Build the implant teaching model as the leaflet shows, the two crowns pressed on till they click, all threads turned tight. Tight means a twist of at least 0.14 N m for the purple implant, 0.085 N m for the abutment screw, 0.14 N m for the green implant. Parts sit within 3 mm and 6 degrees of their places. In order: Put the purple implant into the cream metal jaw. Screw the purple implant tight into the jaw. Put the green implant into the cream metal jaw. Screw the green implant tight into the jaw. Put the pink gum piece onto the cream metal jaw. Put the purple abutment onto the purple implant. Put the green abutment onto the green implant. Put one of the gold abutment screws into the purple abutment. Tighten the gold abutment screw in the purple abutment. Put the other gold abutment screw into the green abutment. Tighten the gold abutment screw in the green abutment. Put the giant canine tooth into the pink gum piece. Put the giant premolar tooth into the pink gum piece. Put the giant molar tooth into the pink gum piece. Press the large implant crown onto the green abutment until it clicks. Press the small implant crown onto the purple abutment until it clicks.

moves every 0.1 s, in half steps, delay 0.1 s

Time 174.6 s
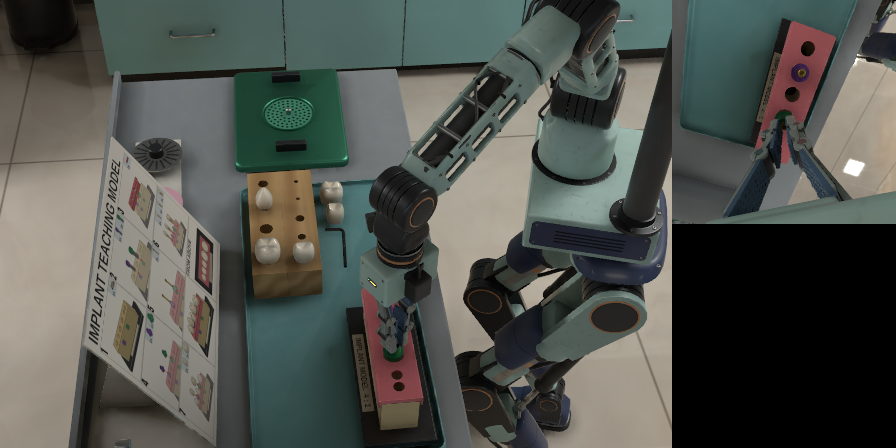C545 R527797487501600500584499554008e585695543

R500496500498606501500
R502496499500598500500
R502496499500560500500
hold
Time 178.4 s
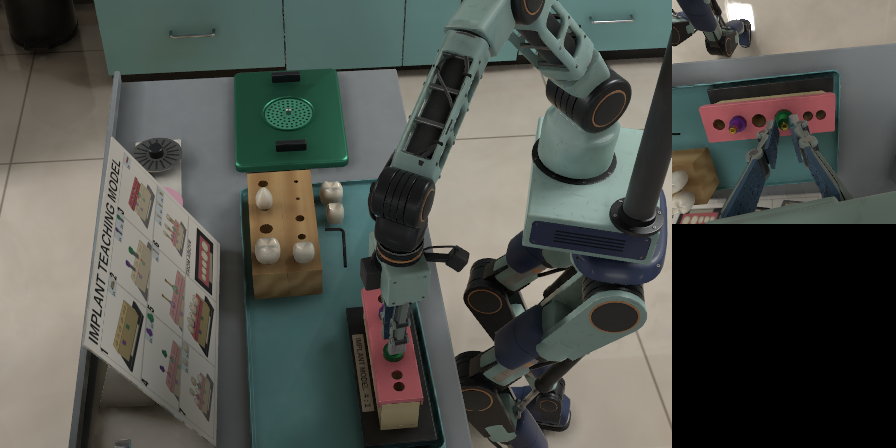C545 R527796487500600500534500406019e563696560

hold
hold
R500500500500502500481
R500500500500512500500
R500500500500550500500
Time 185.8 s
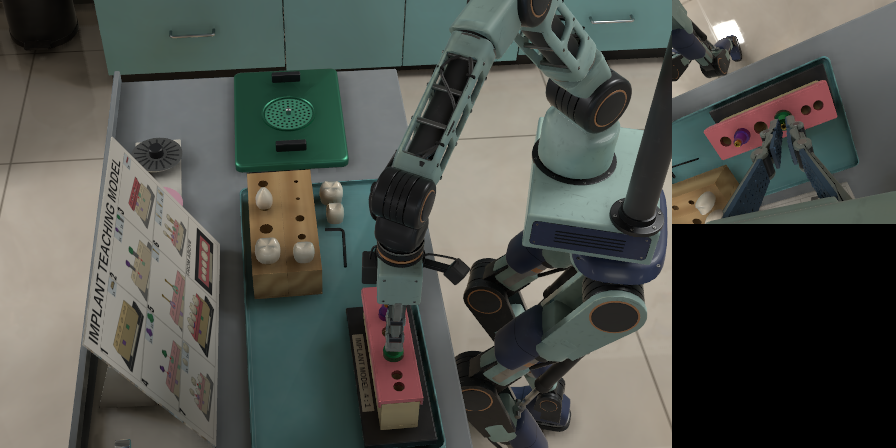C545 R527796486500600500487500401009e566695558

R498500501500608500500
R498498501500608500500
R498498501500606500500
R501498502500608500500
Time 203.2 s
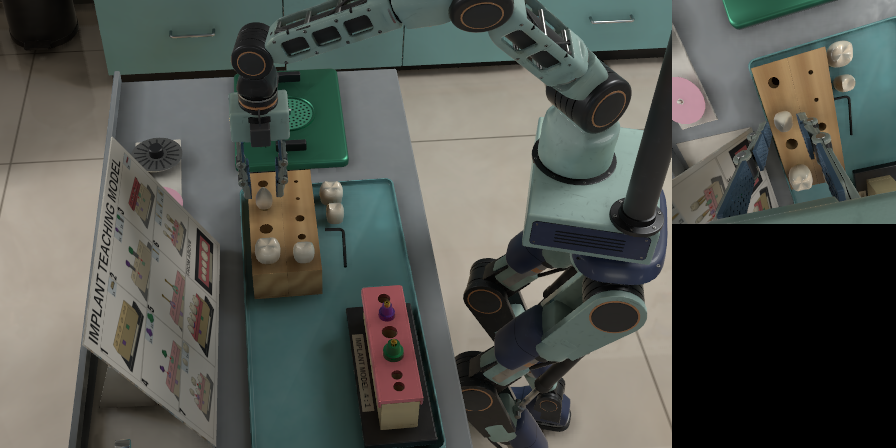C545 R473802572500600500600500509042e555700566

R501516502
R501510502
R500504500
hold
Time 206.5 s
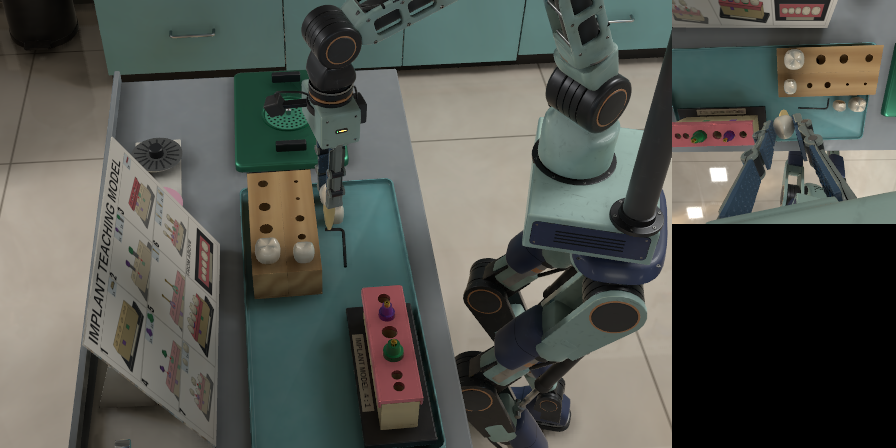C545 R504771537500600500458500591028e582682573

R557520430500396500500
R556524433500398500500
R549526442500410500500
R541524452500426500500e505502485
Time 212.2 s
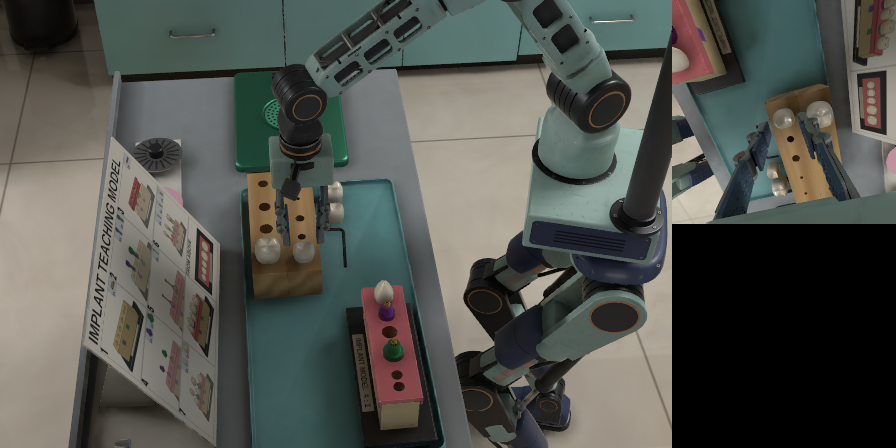C545 R491798542500600500401500490043e565690572

R503520501
R500526500
R497530499
R500528500
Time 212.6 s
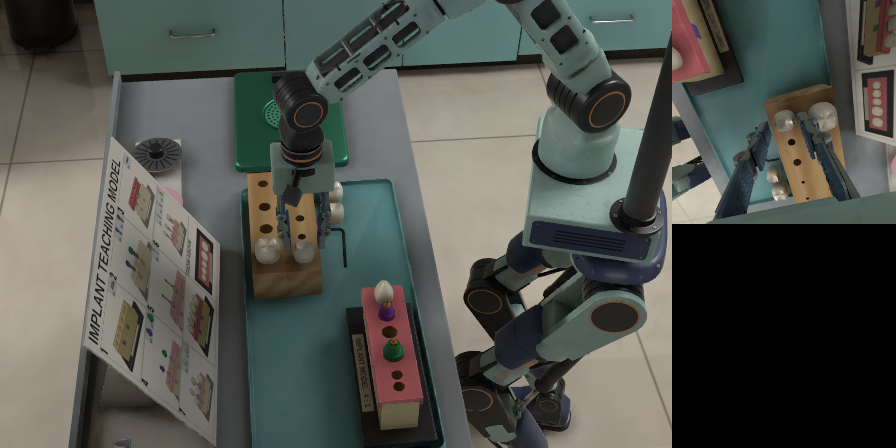C545 R492802542500600500401500490043e564691571

R500522500
R500514500
hold
hold
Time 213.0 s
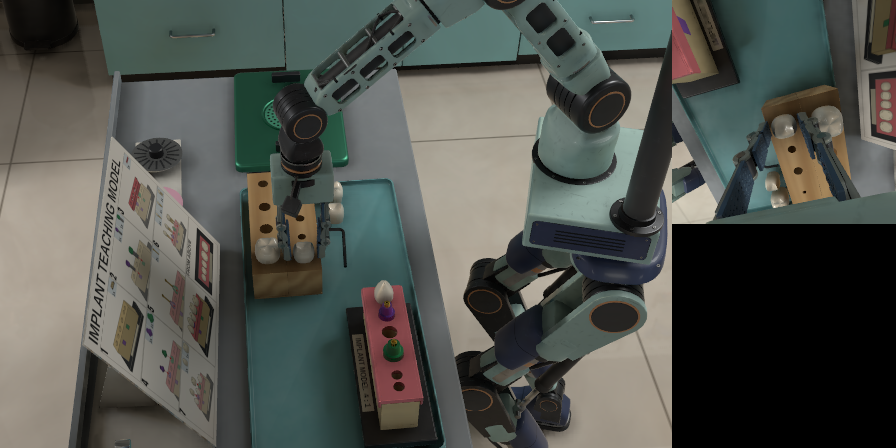C545 R492807542500600500401500490043e562693570

hold
R500500500500500500460
R500500500500500500460
R500500500500500500460
R500500500500500500490
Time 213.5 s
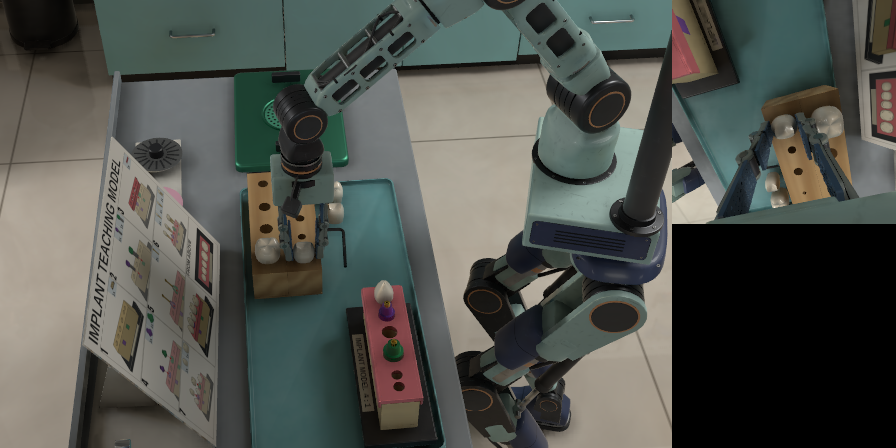C545 R492807542500600500401500490035e562693570

R500500500500500500490
R500500500500500500490
R500494500
R500482500
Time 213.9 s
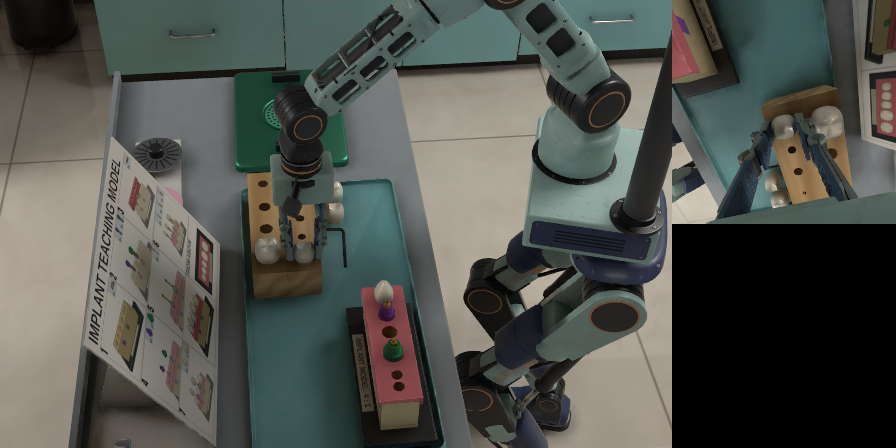C545 R492807542500600500401500490034e562693570

R500462500
R502440499
R502416499
R500396500
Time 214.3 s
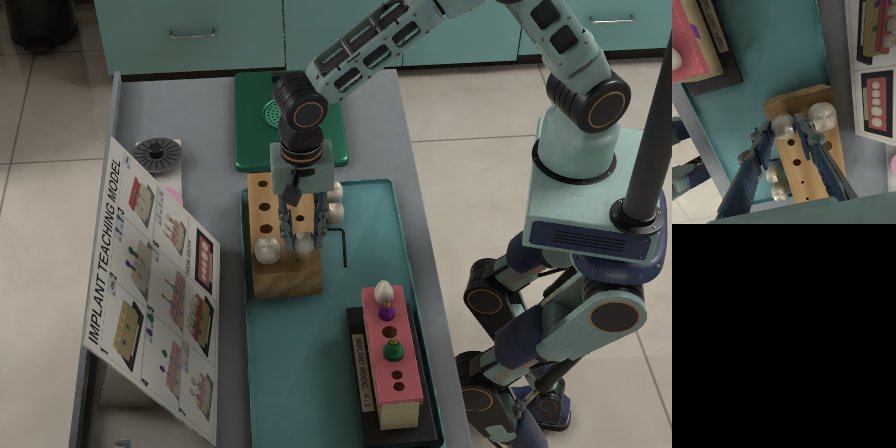C545 R492799542500600500401500490034e565690572

R504396498502506499500
R506408493502514499500
R512430482500532500500
R519454472499554498500
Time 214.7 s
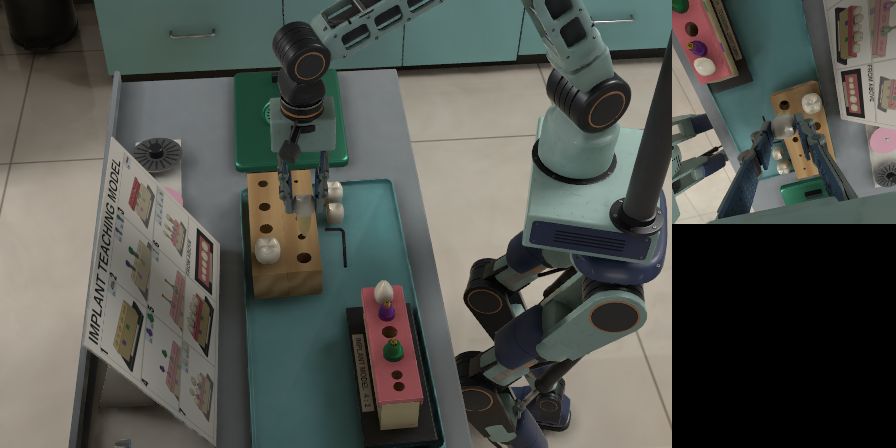C545 R492777541500600500400500495034e571686574

R527472462499574498500e524496479
R534486453500592500500
R539494449500602500500
R539498449497604499500
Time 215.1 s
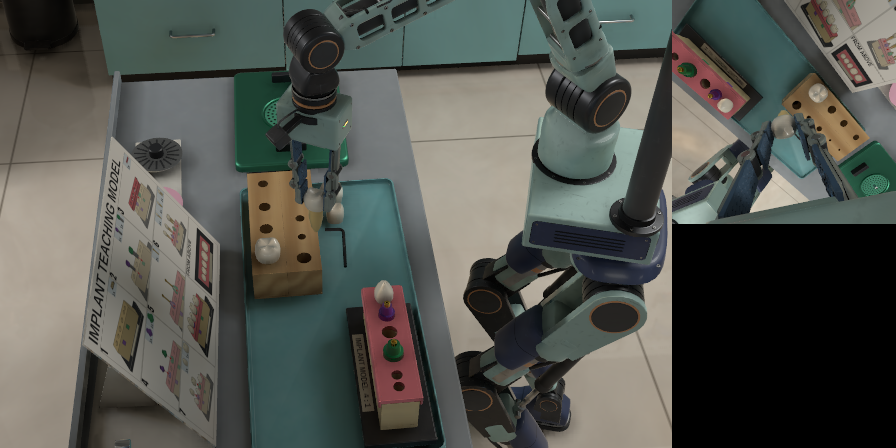C545 R498770533500600500412500548034e576685571

R537500449497604499500
R538502447499606498500
R540504446499606498500
R538508447497604499500
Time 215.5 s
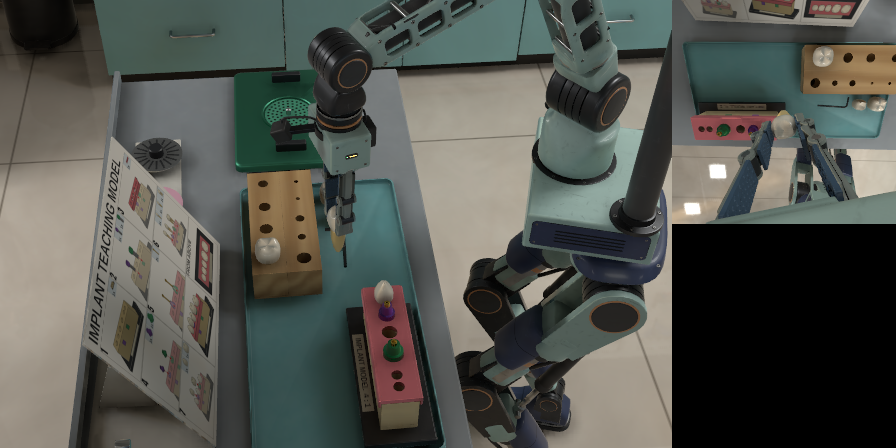C545 R507769522500600500474500596034e581684566

R539512449498604501500
R539516449500604500500e522504469
R538522447499606498500e522508465
R538528447497606499500
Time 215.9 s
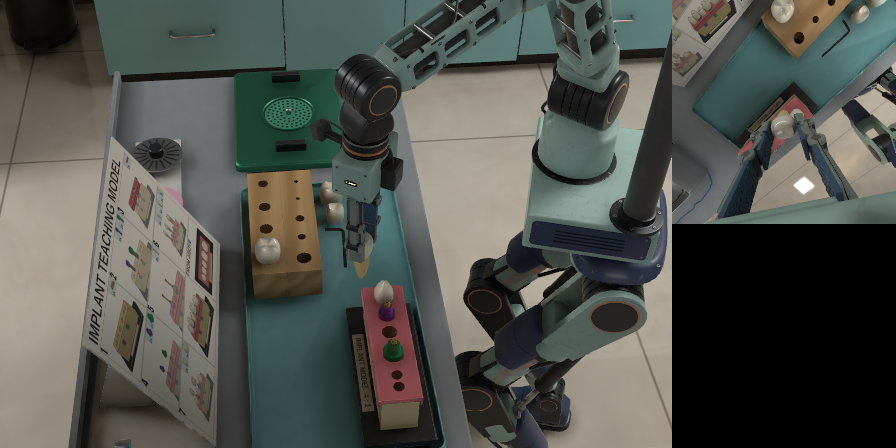C545 R516772510500600500551500586034e586685561

R536532452498598501500
R530532459500582500500
R522530469497562499500
R514526481497540499500
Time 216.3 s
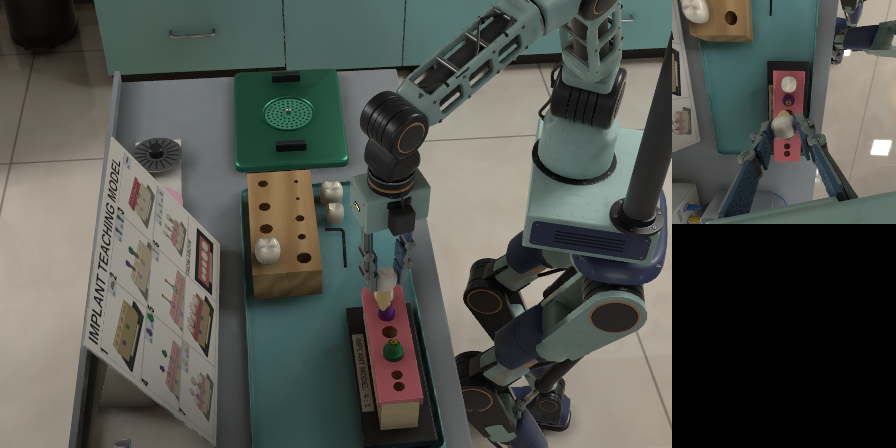C545 R524779500500600500595500530034e589687554

R507518491500522500500
R503512497500508500500
R502508499500502500500
hold
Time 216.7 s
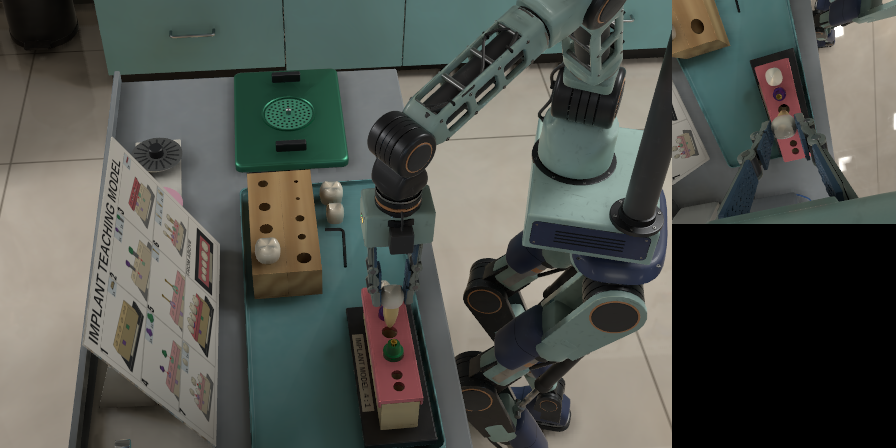C545 R526783497500600500599500510034e590688551

hold
hold
R497504499
R497508499
R499516498
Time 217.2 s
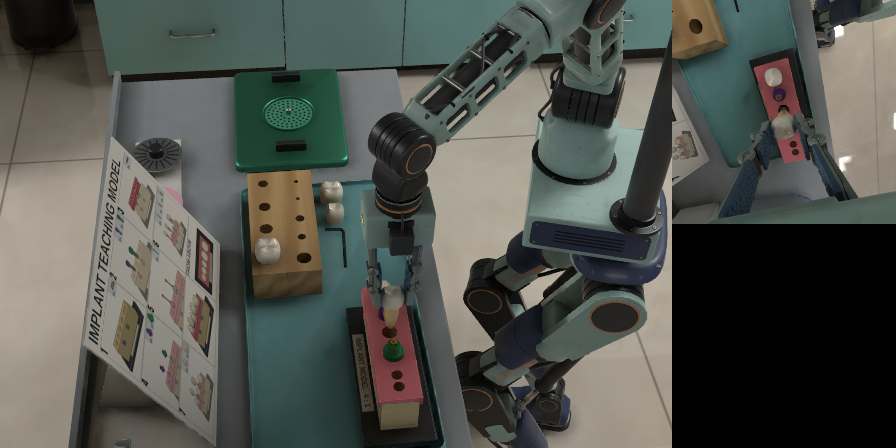C545 R526784497500600500599500510034e590688551

R500522500
R500530500
R500536500
R500538500
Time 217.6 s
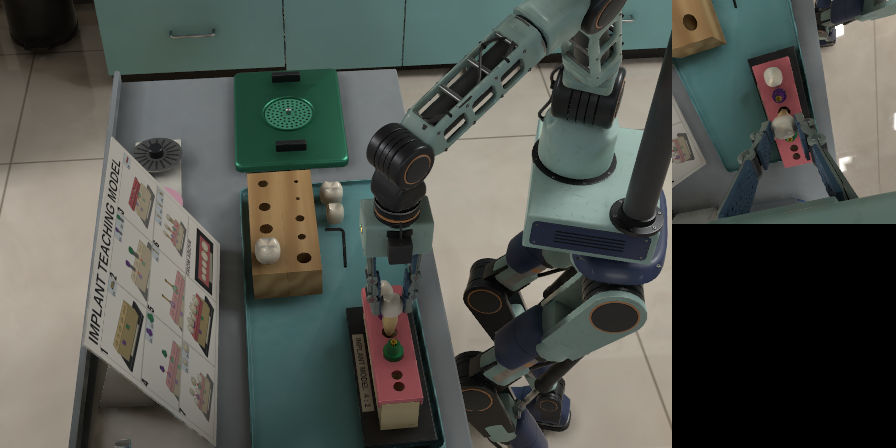C545 R526789497500600500599500510034e589689550

R500536500
R500532500
R500526500
R500518500
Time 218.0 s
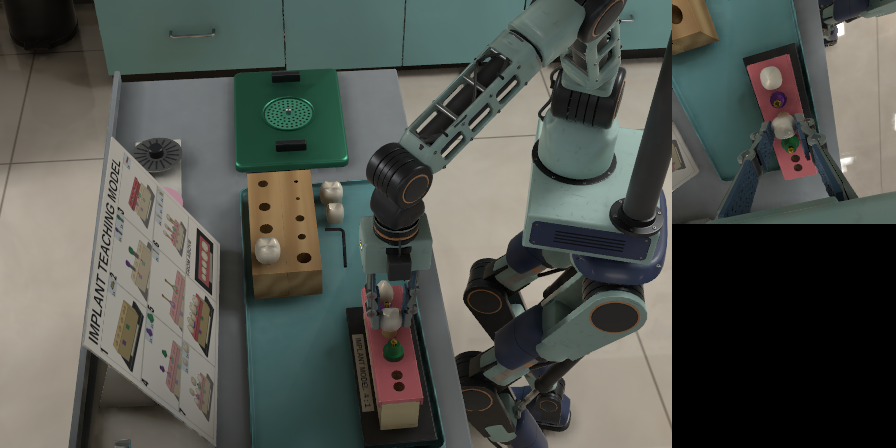C545 R526797497500600500599500510034e588691547

R500512500
R500508500
R500506500
hold
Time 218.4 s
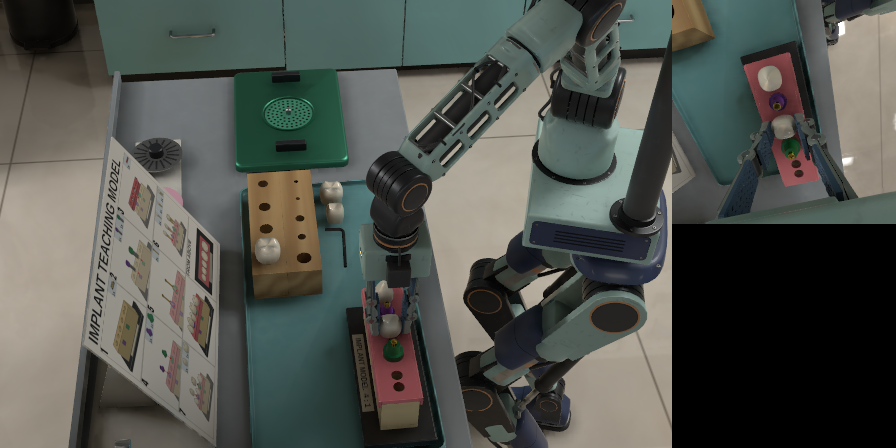C545 R526800497500600500599500510034e587692547

hold
R500500500500502500520
hold
hold
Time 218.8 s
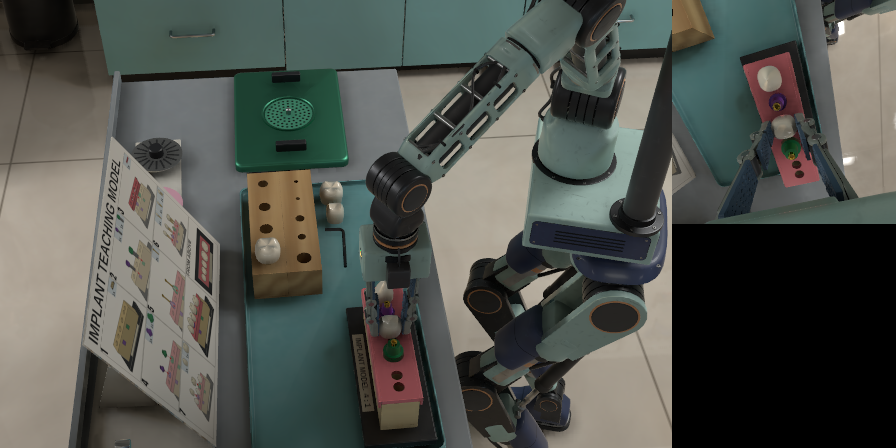C545 R526800497500600500600500509038e587692546

hold
hold
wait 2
R500492500
R500480500
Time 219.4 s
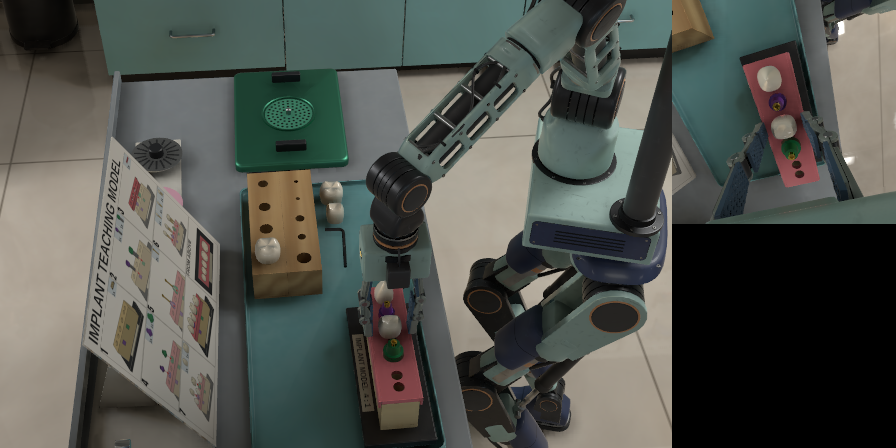C545 R526800497500600500600500509054e587692546

R500462500
R500448500
R500438500
R499440503
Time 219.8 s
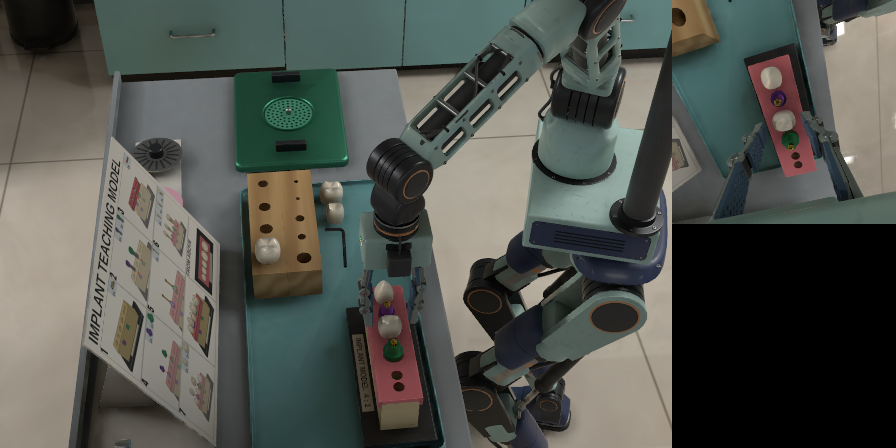C545 R525793497500600500600500509054e589690549

R491454508
R480468519
R461482536
R445492554
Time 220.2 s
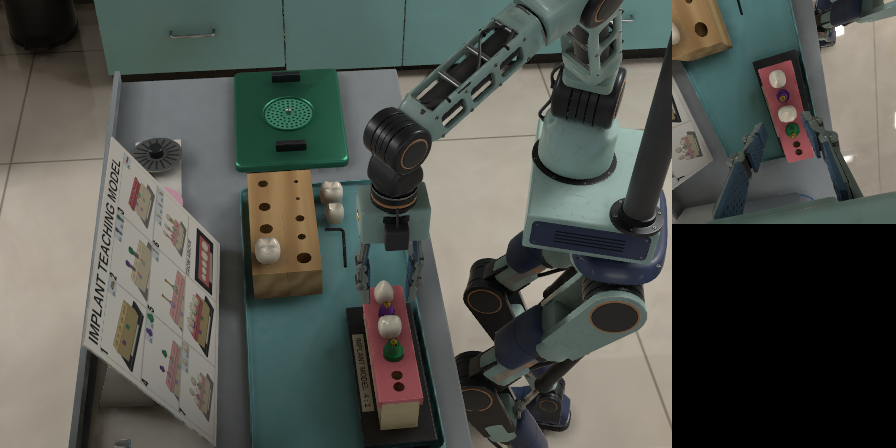C545 R523782499500600500600500509054e589688552

R426496571
R413500582
R409508589501498502500e456516504
R409514589e451520501
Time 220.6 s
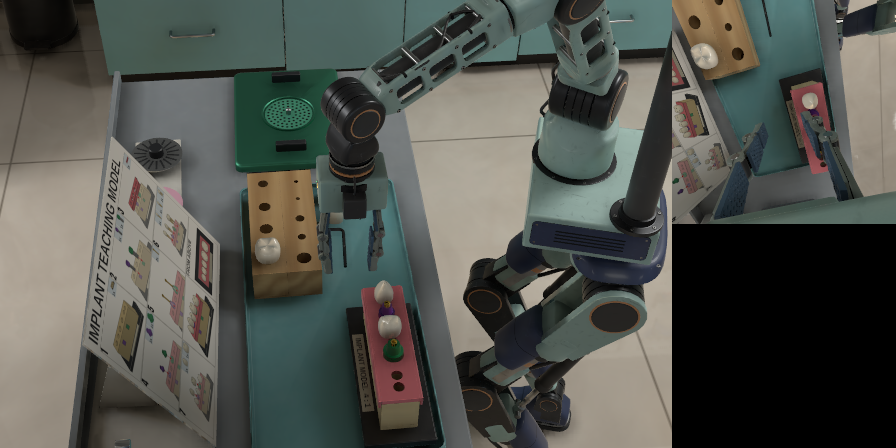C545 R508781513500600499600500509054e582689555

R410524586
R410534586
R421546575
R435550562
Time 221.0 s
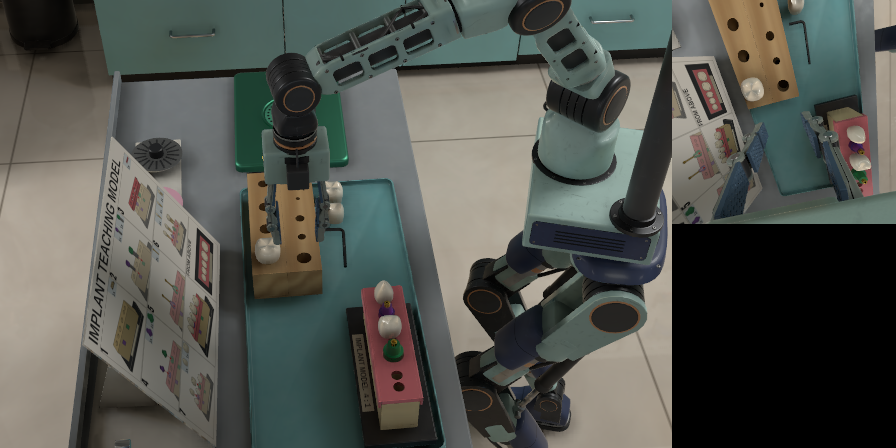C545 R487786533500600499599500510054e569694556

R454548541
R475538524501500502500
R489526509
R499516503
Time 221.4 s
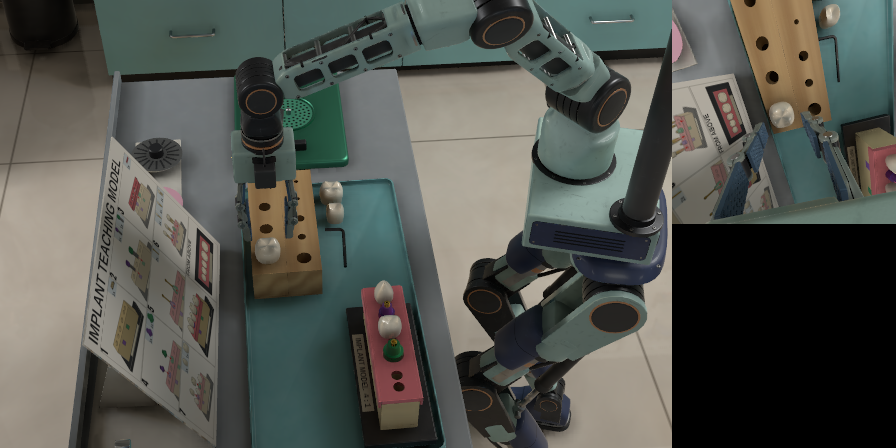C545 R477796543500600499599500510054e559700557

R500508500
hold
hold
hold
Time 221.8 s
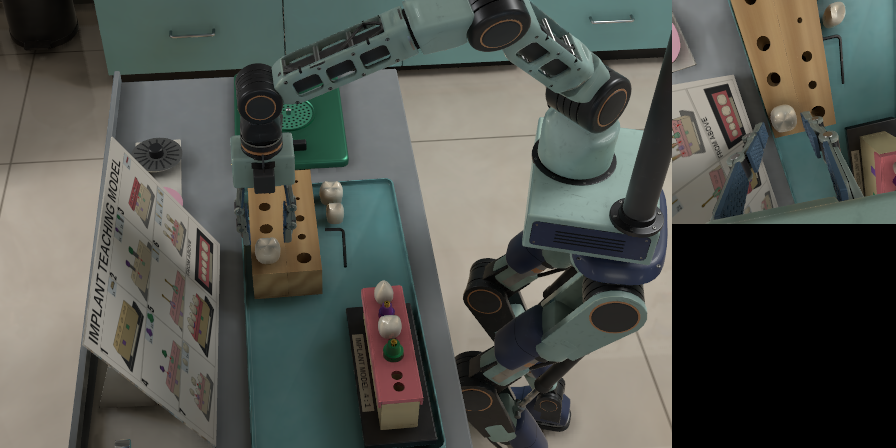C545 R476798543500600500600500510054e559701557

R500504500
R500508500
R499518498
R500526500
R500530500
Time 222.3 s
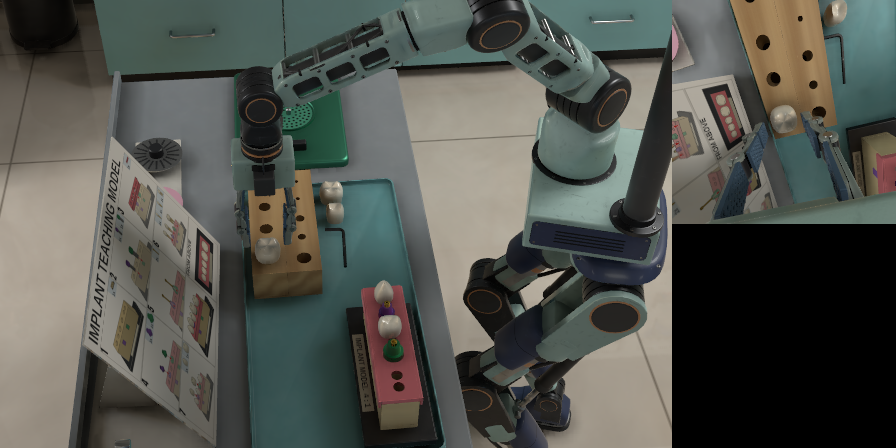C545 R476800543500600500600500510054e558702556

R500528500
R500522500
R500512500
R500504500
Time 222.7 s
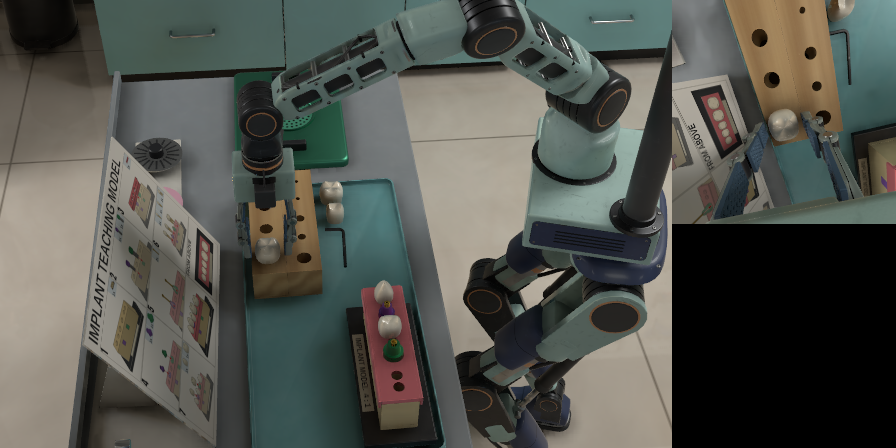C545 R476806543500600500600500510054e557703556

hold
hold
R500500500502500499460
R500500500502500499460
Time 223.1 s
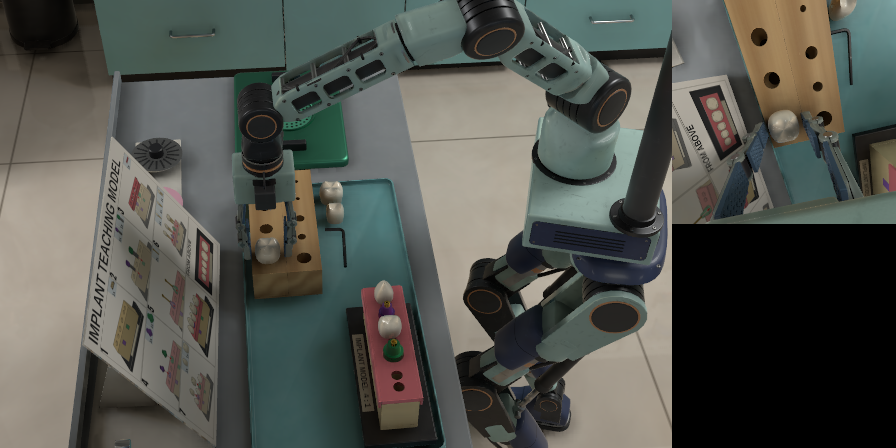C545 R476807543500600500600500510054e557703556

R500500500500500500460
R500500500500500500460
R500500500500500500490
R500500500500500500490
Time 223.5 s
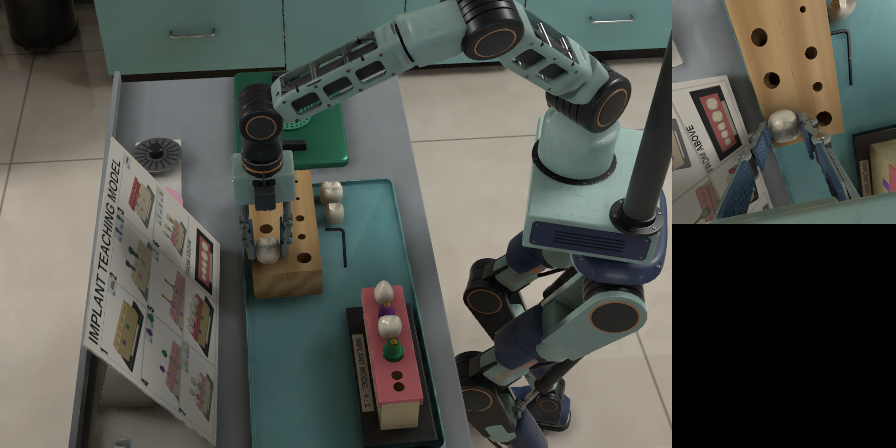C545 R476807543500600500600500510041e557704555

R500498500500500500490
R500488500
R500472500
R500448500
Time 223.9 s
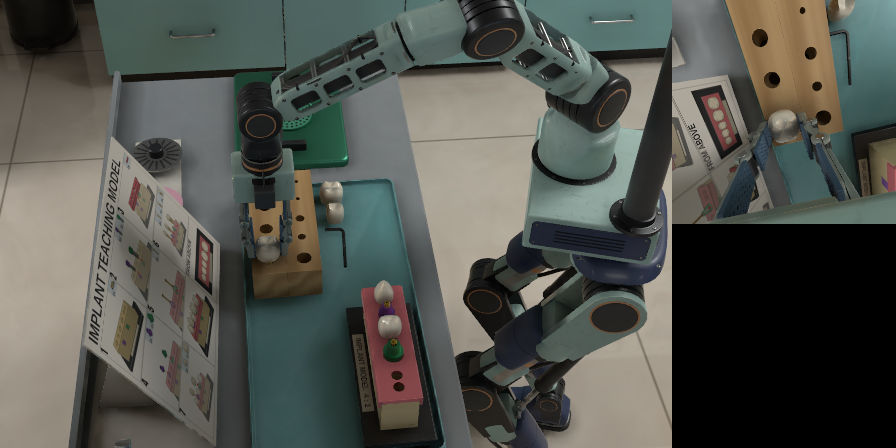C545 R476805543500600500600500510040e557703555

R500424500
R503402501
R502388499
R508396492499490498500
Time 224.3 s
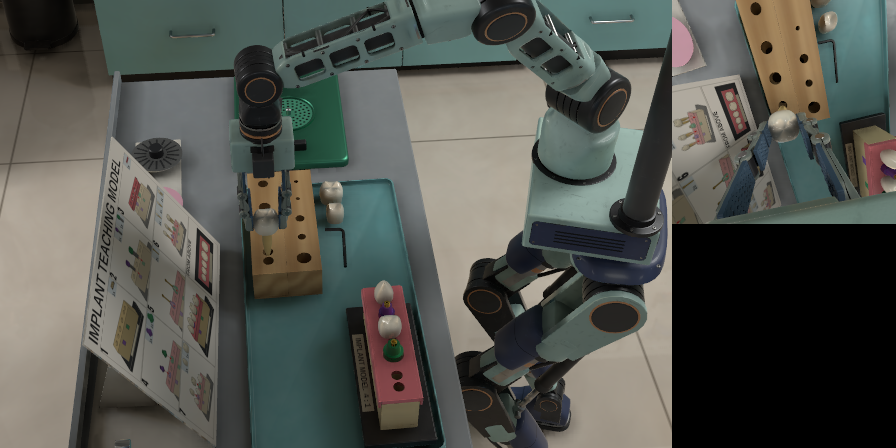C545 R476787543500600500599500510040e561699558

R513414484499478498500
R523440468500458500500
R535462450502436499500
R548478434502416499500
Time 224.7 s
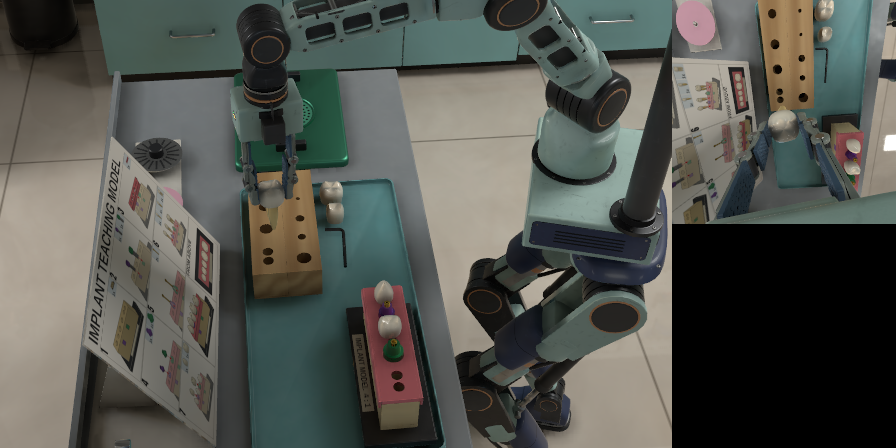C545 R480770537500600500594500534040e565695561

R554490423500404500500
R560496420500398500500e528486490
R560498420499396498500
R557500419501396497500
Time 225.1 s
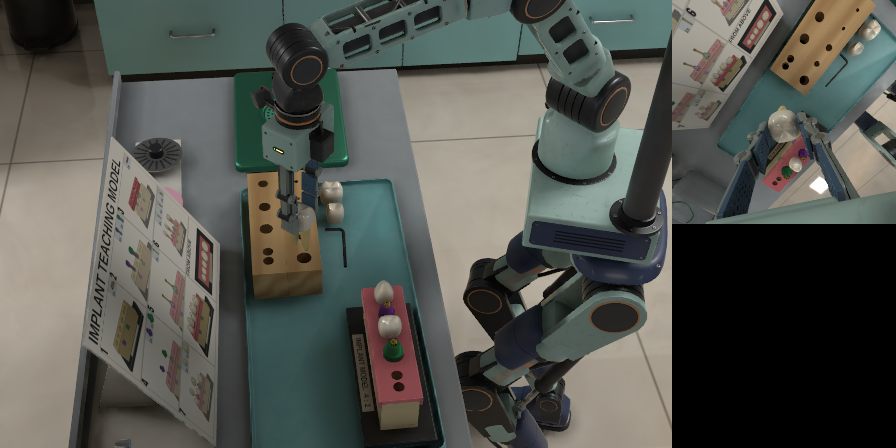C545 R493768521500600500546500589040e571691560

R557502419500396500500
R557506419500396500500
R560510420500396500500
R558518421500396500500
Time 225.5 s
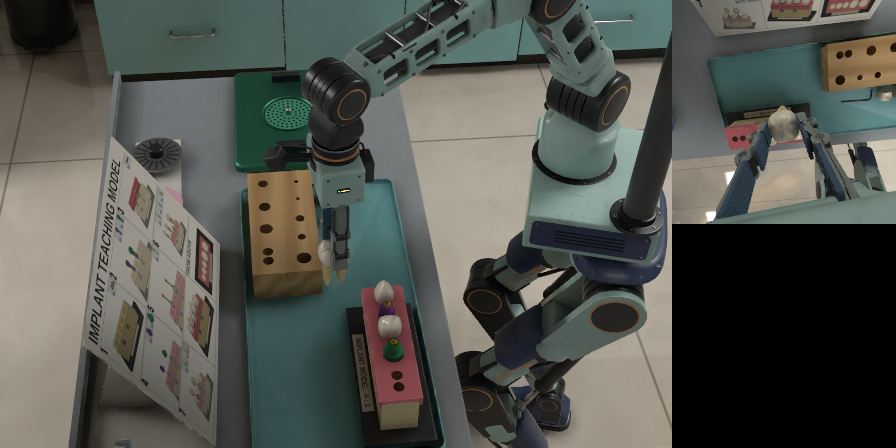C545 R506768503500600500467500594040e574691558

R557524419500396500500
R559530418500396500500
R558534421500398500500
R549534431497412499500
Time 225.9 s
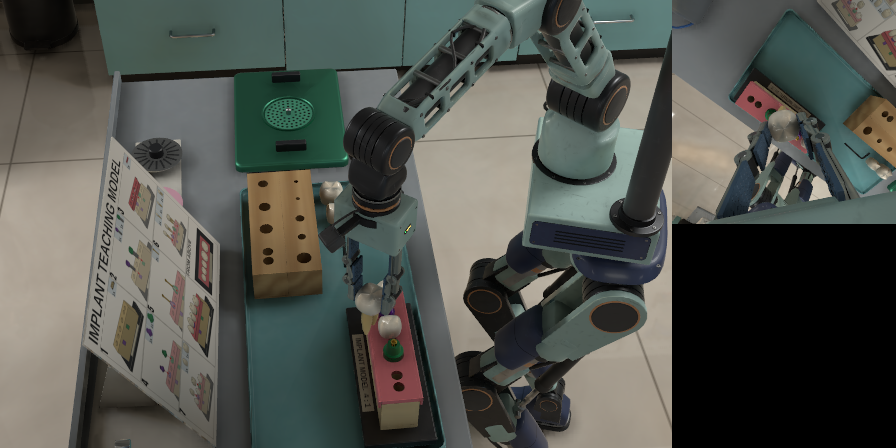C545 R519774485500600500409500542040e575693553

R539536444497428499500
R527532462500450500500e501512478
R518526477500470500500
R509518490498486501500
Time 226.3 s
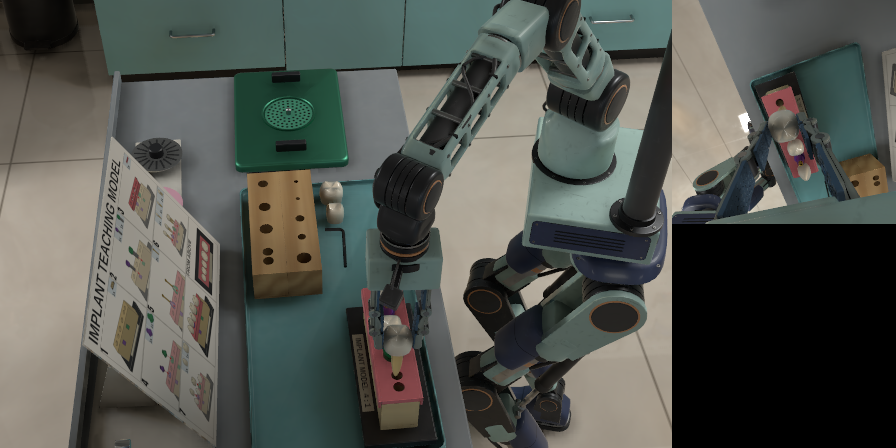C545 R527782475500600500400500494040e574696548

R500512500
hold
hold
hold
R501502502502498499500
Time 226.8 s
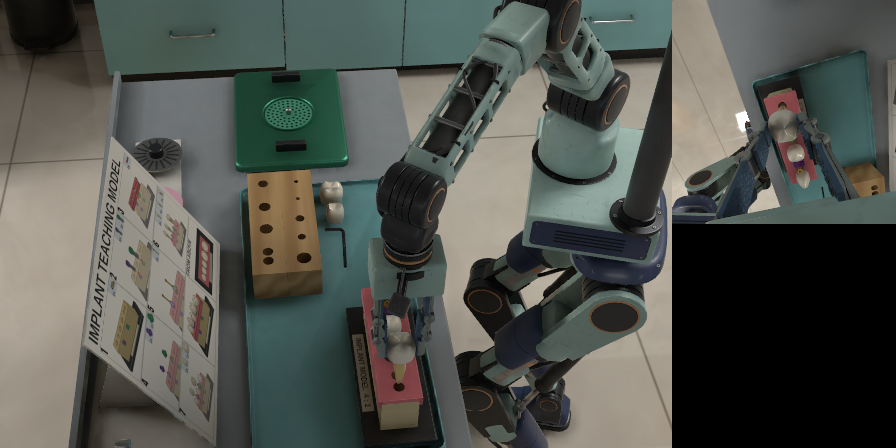C545 R528784474500600499400500491040e574696547

R501508502
R501516502
R501522502
R500528500
